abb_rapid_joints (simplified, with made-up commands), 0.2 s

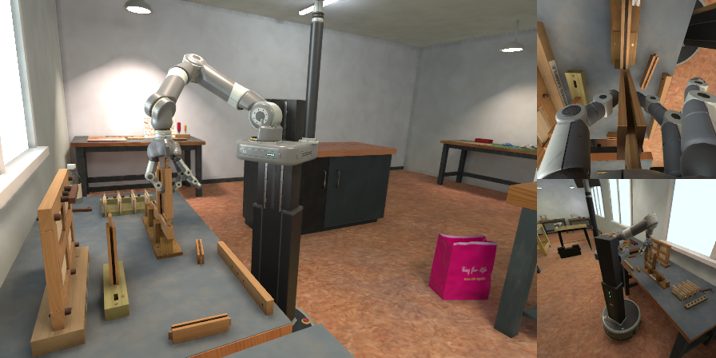R joints 81 59 74 121 -84 71 -139, 471 -157 271, -1 8 -100, -85 53 5, 17, tips 0 -22 175, 30 103 173, 0 18 178, -30 106 172. Torso joints 974. Base. Camera 1246 694 567, -85 -48 -22, -50 87 5
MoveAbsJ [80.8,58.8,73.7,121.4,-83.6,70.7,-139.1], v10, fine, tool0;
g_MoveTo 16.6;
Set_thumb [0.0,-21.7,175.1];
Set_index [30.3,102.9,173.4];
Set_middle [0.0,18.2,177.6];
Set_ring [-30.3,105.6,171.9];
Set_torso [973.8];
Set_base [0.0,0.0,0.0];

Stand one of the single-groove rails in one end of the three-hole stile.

MoveAbsJ [80.5,59.2,73.0,121.5,-84.1,70.0,-138.5], v30, fine, tool0;
g_MoveTo 2.1;
Set_thumb [0.0,-2.2,166.4];
Set_index [30.3,107.9,169.6];
Set_middle [0.0,-12.8,162.6];
Set_ring [-30.3,107.8,171.0];
